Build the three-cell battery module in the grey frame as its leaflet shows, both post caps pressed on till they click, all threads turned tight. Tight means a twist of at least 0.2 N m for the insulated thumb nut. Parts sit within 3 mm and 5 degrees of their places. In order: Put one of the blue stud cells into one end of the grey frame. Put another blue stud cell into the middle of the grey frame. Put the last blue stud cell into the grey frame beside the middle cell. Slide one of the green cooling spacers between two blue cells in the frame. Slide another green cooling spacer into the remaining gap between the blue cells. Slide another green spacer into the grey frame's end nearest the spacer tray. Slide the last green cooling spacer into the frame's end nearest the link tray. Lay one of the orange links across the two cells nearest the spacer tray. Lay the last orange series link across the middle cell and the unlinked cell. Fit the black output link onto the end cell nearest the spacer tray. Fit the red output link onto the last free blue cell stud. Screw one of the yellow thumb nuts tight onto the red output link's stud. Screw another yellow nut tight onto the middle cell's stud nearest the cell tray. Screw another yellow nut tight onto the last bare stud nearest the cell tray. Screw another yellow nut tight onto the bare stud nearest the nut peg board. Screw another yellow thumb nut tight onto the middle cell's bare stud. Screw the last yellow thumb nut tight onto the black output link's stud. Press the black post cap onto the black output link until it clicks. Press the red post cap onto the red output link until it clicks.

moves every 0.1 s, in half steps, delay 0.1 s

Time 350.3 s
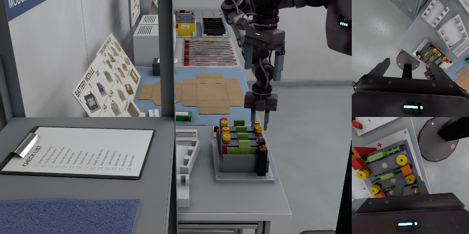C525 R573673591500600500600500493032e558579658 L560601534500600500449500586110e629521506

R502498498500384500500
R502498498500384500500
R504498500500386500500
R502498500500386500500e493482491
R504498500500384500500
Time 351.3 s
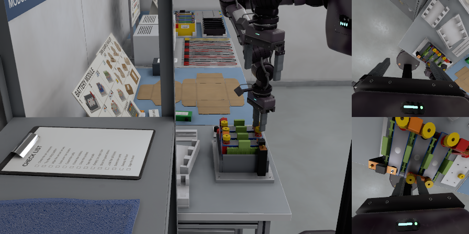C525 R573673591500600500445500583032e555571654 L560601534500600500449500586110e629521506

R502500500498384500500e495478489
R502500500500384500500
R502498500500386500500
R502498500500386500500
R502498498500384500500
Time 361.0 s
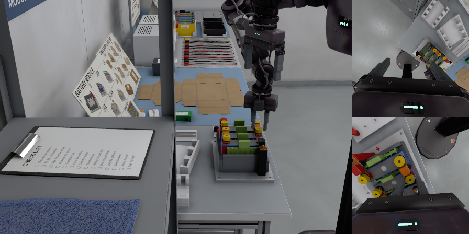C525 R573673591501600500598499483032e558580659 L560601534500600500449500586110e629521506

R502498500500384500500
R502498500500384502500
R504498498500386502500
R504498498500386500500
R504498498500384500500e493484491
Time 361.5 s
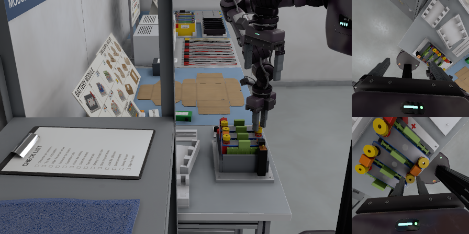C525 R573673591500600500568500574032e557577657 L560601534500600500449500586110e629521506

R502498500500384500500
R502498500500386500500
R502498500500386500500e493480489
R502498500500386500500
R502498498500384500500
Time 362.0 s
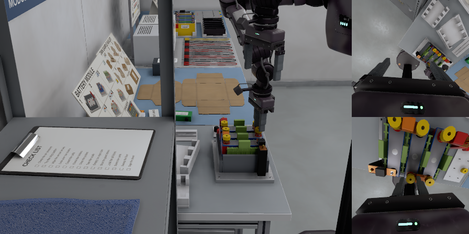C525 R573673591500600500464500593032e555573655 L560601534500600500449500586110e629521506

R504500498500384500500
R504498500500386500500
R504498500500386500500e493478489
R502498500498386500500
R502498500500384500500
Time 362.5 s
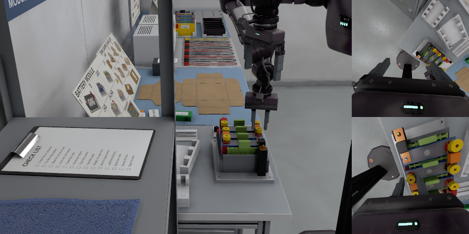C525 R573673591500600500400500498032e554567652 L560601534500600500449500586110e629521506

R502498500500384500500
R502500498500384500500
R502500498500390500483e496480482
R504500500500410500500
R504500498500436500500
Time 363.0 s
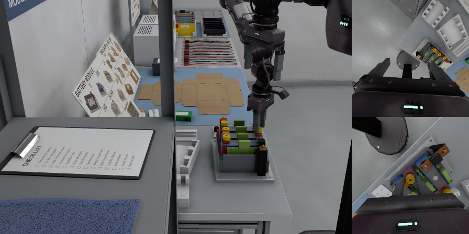C525 R573673591500600500444500417032e553563650 L560601534500600500449500586110e629521506

R504500500500466500500
R502498500500490500500
hold
hold
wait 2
R502498500500548500500
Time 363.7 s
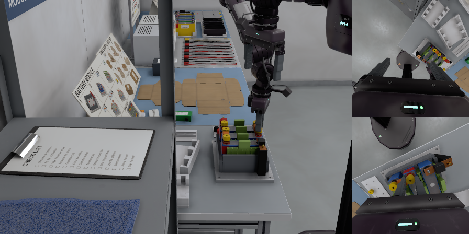C525 R573673591500600500464500407024e553562649 L560601534500600500449500586110e629521506

R502498500500598500500
R502498500500612500500e503516506
R502498500502612500500
R502498500502614500500
R504498500500614500500
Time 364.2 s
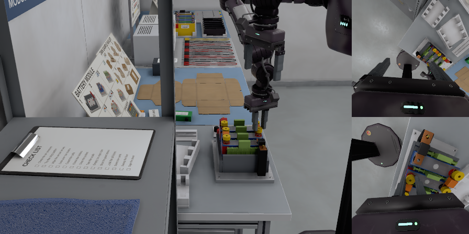C525 R573673591500600500402500482025e554567652 L560601534500600500449500586110e629521506

R504498500500614500500
R504498500502614500500e502516504
R504498500502614500500
R506498501500614500500
R506498501500614500500e503512506
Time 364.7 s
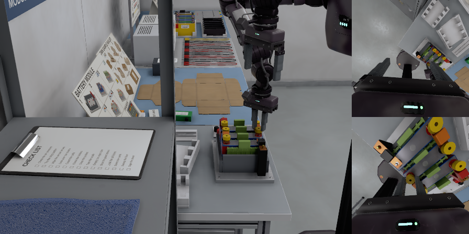C525 R573673591500600500439500579024e555572655 L560601534500600500449500586110e629521506

R506498501500614500500
R506498499500612500500
R506498499500612500500
R506498499500614500500
R506498499500614498500e504512502
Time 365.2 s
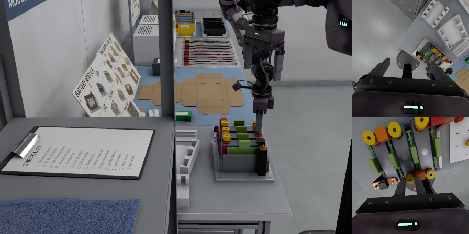C525 R573673591499600500532500595024e556575657 L560601534500600500449500586110e629521506

R506498497500614498500
R506498497500614500500
R506498497500614500500
R506498497498614500500e504508502
R504498496498612500500
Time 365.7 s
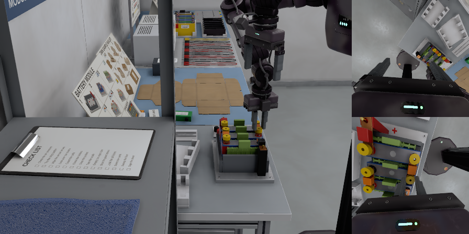C525 R573673592500600500599500514024e558580658 L560601534500600500449500586110e629521506

R504498496500612500500
R504498496500614500500
R504498496500612500510
R506500499498590500508e504506502
R506498499498556500500
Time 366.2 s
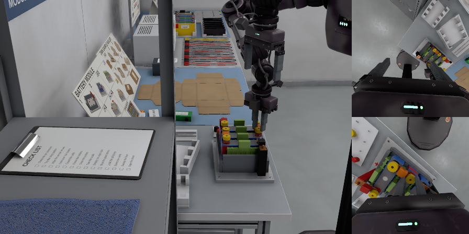C525 R573673591500600500556500417024e559583660 L560601534500600500449500586110e629521506

R506498499500490500500
R504496498500426500500e489478489
R502496498500398500500
R500498500500394500500e491480489
R502500500500394500500
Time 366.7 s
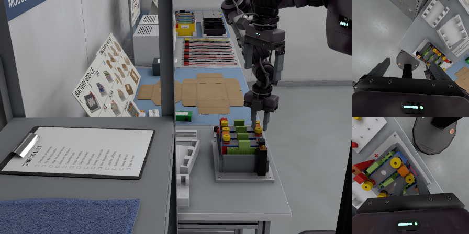C525 R573673591500600500593500462032e557579658 L560601534500600500449500586110e629521506

R502498500500396500500
R504496500500416500500e495488491
R504498500500442500500
R502504498500468500500
R504510498
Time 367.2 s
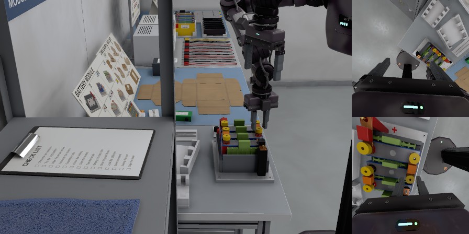C525 R573673591500600500596500528032e556576657 L560601534500600500449500586110e629521506

R504510500
R502506500500502502483
R502502500
R502500500500500500500
hold
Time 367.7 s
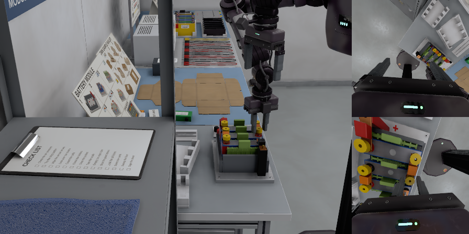C525 R573675591500600500596500529032e557577657 L560601534500600500449500586110e629521506

hold
hold
R504498500500504500500
R504498500500524500500
R504498498500542500500
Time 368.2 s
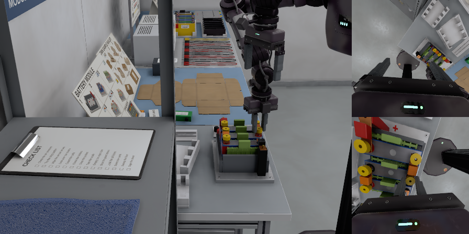C525 R573675591500600500597500526025e557577657 L560601534500600500449500586110e629521506

R504498498500544500500
R504498498500538500500
R504498498500528500500
R504498500500520500500
hold
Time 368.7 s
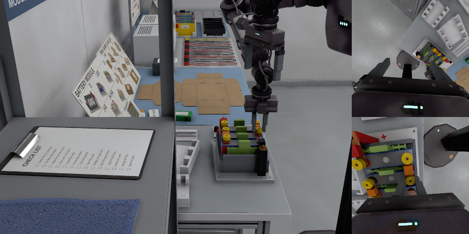C525 R573675591500600500600500491025e557579658 L560601534500600500449500586110e629521506

hold
hold
R504498500500520500500e497494494
R504498500500538500500
R504498498500536500500
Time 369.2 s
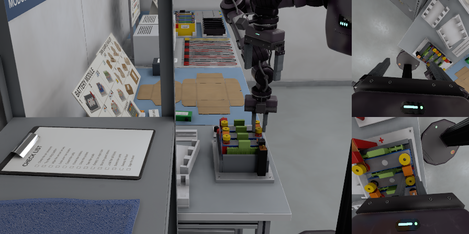C525 R573675591500600500598500480025e557579658 L560601534500600500449500586110e629521506

R504498498500526500500
R504498498500516500500
hold
hold
R504498498500500500510
R504498498500500500508
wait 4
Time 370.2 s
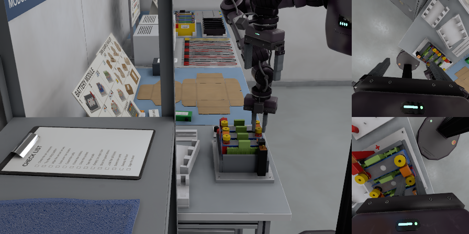C525 R573675591500600500594500465024e557579658 L560601534500600500449500586110e629521506

hold
R504498500
R504498500500492500500
R502500500500452500500
R500500500500412500500
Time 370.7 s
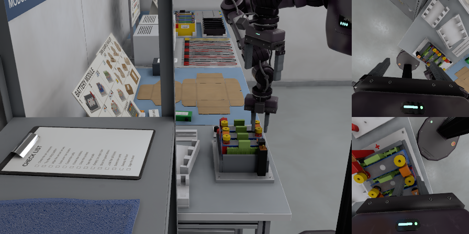C525 R573675591500600500596500472032e557579658 L560601534500600500449500586110e629521506

R502498500500414500500
R502498498500436500483
R504498498500466500500
R504498500500490500500
hold
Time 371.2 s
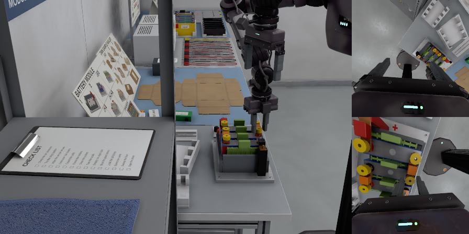C525 R573675591501600500596499529032e557578657 L560601534500600500449500586110e629521506

hold
hold
R504498500502504502500
R504498500502522502500e497498494
R504498500500540500500
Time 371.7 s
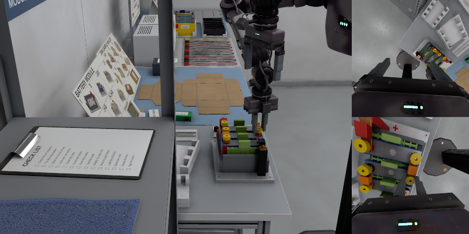C525 R573675591500600500596500526025e557578657 L560601534500600500449500586110e629521506

R504498500500548500500
R504498502500552500500
R504498500500552500500
R504498500500548498500
R504498500500540498500
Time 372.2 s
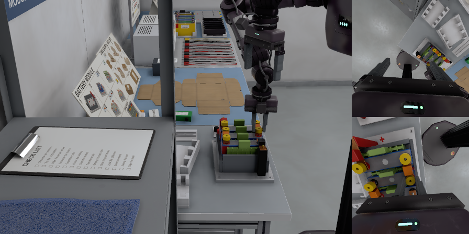C525 R573675591500600500598500483025e557579658 L560601534500600500449500586110e629521506

R504498498500532500500
R504498498500518500500
hold
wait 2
R504498498500500500510
R504498498500500500507
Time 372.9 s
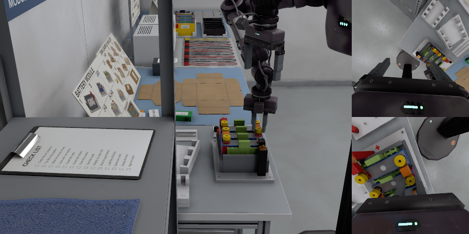C525 R573675591500600500594500465025e558580658 L560601534500600500449500586110e629521506

hold
hold
hold
R502490500
R502480502
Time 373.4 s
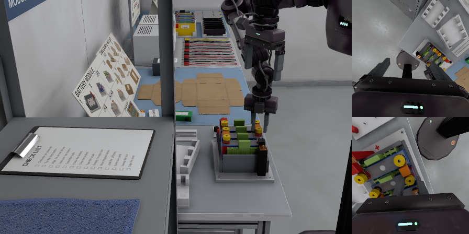C525 R573675591500600500594500465032e558580658 L560601534500600500449500586110e629521506

R501474506500494500500e495480506
R501474514500482500500
R499484532500458500500
R499494550500434500500
R496498566500416500500
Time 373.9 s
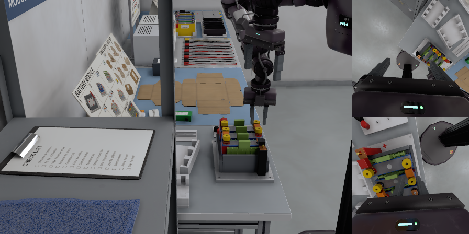C525 R572670596501600500599499488032e558576663 L560601534500600500449500586110e629521506

R495498574500404500503
R494498578500398502500
R495498576500398502500
R495500576500400500500
R495500574500402500500
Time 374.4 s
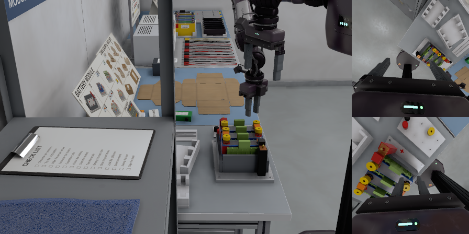C525 R570670620500600500562500579035e570568686 L560601534500600500449500586110e629521506

R495498574500402500500
R495498574500400500500
R495510572500404500500
R495522572500406500500
R495540570500406500500
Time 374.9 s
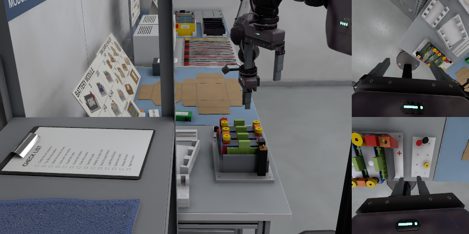C525 R568672638500600500483500599035e582563698 L560601534500600500449500586110e629521506

R495562572500406502500
R496568562500418502500
R498560546500440500500
R500538524500464500500
R501516510500482502500
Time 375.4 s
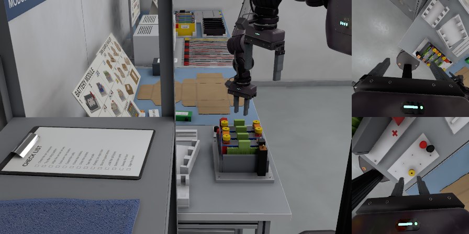C525 R566688655500600500421500561035e586563701 L560601534500600500449500586110e629521506

hold
R504498500500500500500
hold
hold
R502500498
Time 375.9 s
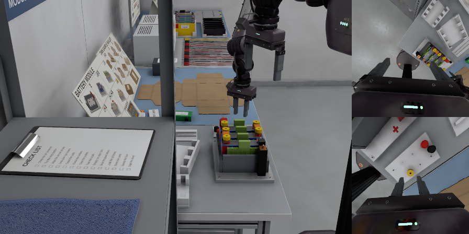C525 R566689655500600500419500559035e586563701 L560601534500600500449500586110e629521506

R504504500
R506510501
R504526500
R502540500
R504546500
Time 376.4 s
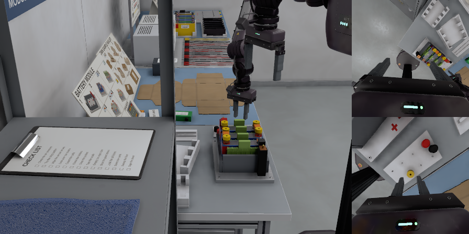C525 R566695655500600500419500559035e583566698 L560601534500600500449500586110e629521506

R502544498
R502530500
R502514500
R504504500
hold
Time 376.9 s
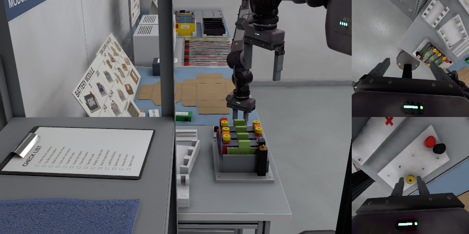C525 R566703655500600500419500559035e580570695 L560601534500600500449500586110e629521506

hold
R502498498500500500480
hold
hold
R502498500
hold
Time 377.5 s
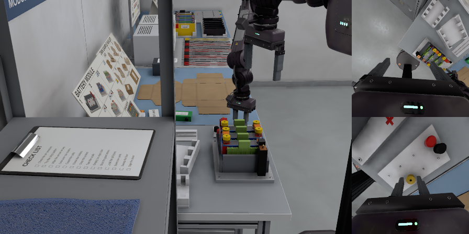C525 R566703655500600500419500559035e580570695 L560601534500600500449500586110e629521506

hold
hold
hold
R502494500
R502486498
R502464496500498500500
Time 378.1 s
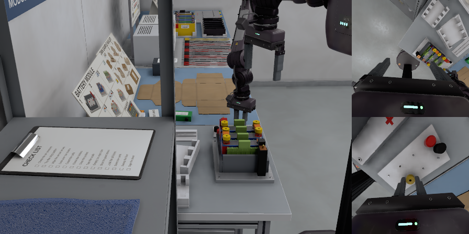C525 R566702655500600500419500559025e580569696 L560601534500600500449500586110e629521506

R503442490500492500500
R505420468500478500500
R508404442500460500500
R509400412500440500500
R511404391500424500500
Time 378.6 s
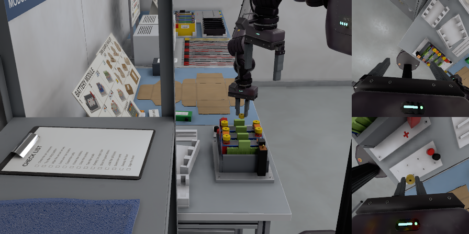C525 R567685648500600500410500544025e585563700 L560601534500600500449500586110e629521506

R510422378502416500500
R510444374502412500500e413528419
R510468374500412500500
R510486374500412500500
R514496373500412500500
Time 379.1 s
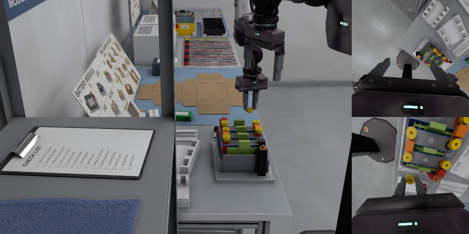C525 R569666616500600500406500467025e568568684 L560601534500600500449500586110e629521506

R514496377500414500500e441516368
R513496385500420500500e452494371
R512500399500430500500e468482378
R509510429498450500500e483480410
R506516456498470500500
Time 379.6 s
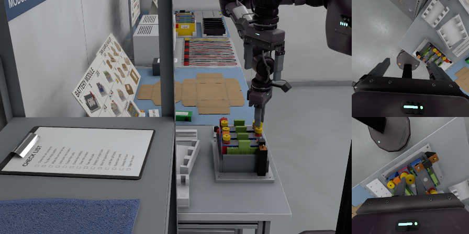C525 R572666583500600501457501410025e553570649 L560601534500600500449500586110e629521506

R504514480498486500500
R502508496
R502502502500500502500
R502500500
hold
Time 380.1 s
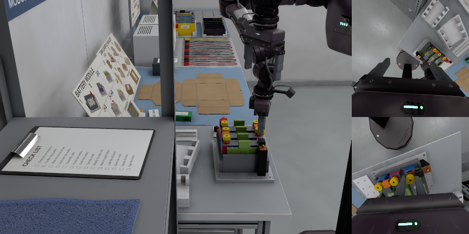C525 R572669578500600500471500404025e553570642 L560601534500600500449500586110e629521506

hold
R502500500
R502504500
R502506500500498498500
R504508500
